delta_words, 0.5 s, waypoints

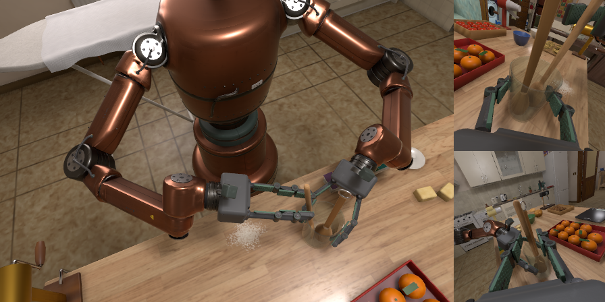R 102 589 242, 98 19 -6, -6 0 -100, 38. L 162 728 232, -60 41 -68, -75 0 66, 85. Camera 1571, -9 83 55, 99 11 0

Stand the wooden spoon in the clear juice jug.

R left 79 up 15 away 5 L right 1 up 1 away 1 tipaway 0 open 35
